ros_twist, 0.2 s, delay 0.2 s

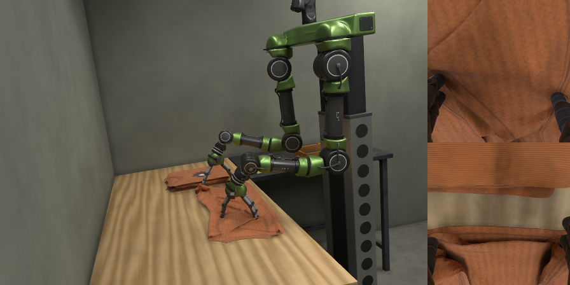R 426 -356 42, 0 1 -100, -100 -1 0, 126, tips 0 -84 141, 12 83 143, -12 82 143. L 481 90 19, -1 0 -100, 81 -59 -1, 126, tips 0 75 145, 12 -73 147, -12 -74 146. Base. Camera 956 1495 646, -27 -94 -20, -95 30 -12

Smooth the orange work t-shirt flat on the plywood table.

right_twist: {linear: {x: -0.001, y: 0.026, z: 0.069}, angular: {x: -0.01, y: 0.01, z: 0.05}}
right_gripper: {position: 0.126}
right_thumb: {thumb_x: 0.000, thumb_y: 0.000, thumb_z: 0.000}
right_index: {index_x: 0.000, index_y: 0.000, index_z: 0.000}
right_middle: {middle_x: 0.000, middle_y: 0.000, middle_z: 0.000}
left_twist: {linear: {x: 0.000, y: 0.000, z: 0.000}, angular: {x: 0.00, y: 0.00, z: 0.00}}
left_gripper: {position: 0.126}
left_thumb: {thumb_x: 0.000, thumb_y: 0.000, thumb_z: 0.000}
left_index: {index_x: 0.000, index_y: -0.006, index_z: 0.002}
left_middle: {middle_x: 0.000, middle_y: 0.000, middle_z: 0.000}
cmd_vel: {linear: {x: 0.000, y: 0.000}, angular: {z: 0.00}}
